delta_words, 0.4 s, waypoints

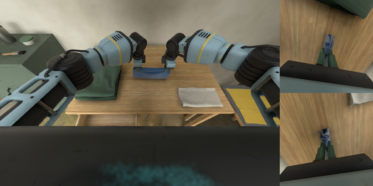R 178 456 488, 1 98 19, 1 19 -98, 10. L -13 454 490, -1 98 19, 0 -19 98, 11. Base. Head 0 57. Camera 1353, 0 84 54, 100 0 0

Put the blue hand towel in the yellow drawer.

R left 9 up 34 near 129 tipnear 4 close 5 L left 10 up 32 near 132 tipnear 5 close 5 B500500500
